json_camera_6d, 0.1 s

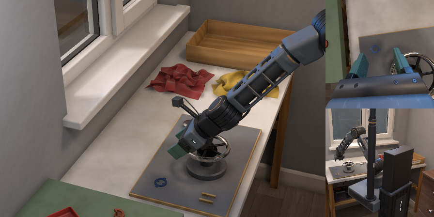R 45 103 1486, -62 49 62, 34 -54 77, 62. Base. Camera 1018, -1 -85 -53
{"arm": {"position": [0.045, 0.103, 1.486], "rotation": [-0.709, -0.685, -0.168, 0.340, -0.541, 0.769], "gripper": 0.062}, "base": [0.000, 0.000, 0.000]}

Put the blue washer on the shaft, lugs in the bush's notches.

{"arm": {"position": [0.022, 0.123, 1.486], "rotation": [-0.623, -0.775, -0.106, 0.486, -0.489, 0.725], "gripper": 0.062}, "base": [0.000, 0.000, 0.000]}
